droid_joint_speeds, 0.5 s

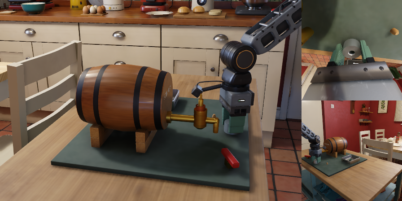R joints -24 20 105 0 55 8, 461 181 39, 0 1 -100, 28 -96 -1, 45. Torso joints 325. Camera 531 1060 438, 16 -92 -36, -99 -17 -1

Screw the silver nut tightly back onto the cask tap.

[-0.01, -0.17, -0.32, 0.00, 0.49, -0.51, 0.65, 0.000]
